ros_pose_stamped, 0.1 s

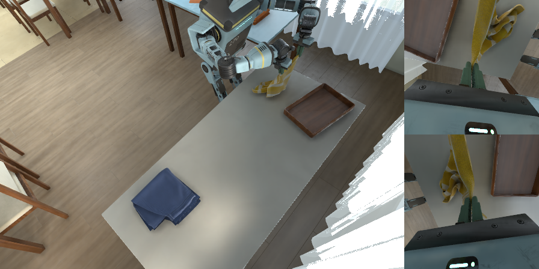R 496 -72 272, 5 21 -98, 100 2 5, 4. L 496 121 271, 5 -15 -99, -100 -1 -5, 4. Base. Camera 1021 -1134 1404, -44 31 -84, 71 69 -11
right_pose: {position: {x: 0.4962, y: -0.0722, z: 0.2716}, orientation: {x: -0.695, y: -0.710, z: -0.093, w: 0.056}}
right_gripper: {position: 0.0043}
left_pose: {position: {x: 0.4955, y: 0.1212, z: 0.2714}, orientation: {x: 0.706, y: -0.703, z: 0.071, w: 0.035}}
left_gripper: {position: 0.0045}
base: {forward: 0.0000, left: 0.0000, turn_left: 0.000}

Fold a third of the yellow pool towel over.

right_pose: {position: {x: 0.4960, y: -0.0761, z: 0.3068}, orientation: {x: -0.694, y: -0.711, z: -0.107, w: 0.042}}
right_gripper: {position: 0.0046}
left_pose: {position: {x: 0.4951, y: 0.1180, z: 0.3063}, orientation: {x: 0.704, y: -0.705, z: 0.084, w: 0.020}}
left_gripper: {position: 0.0046}
base: {forward: 0.0001, left: 0.0000, turn_left: 0.000}
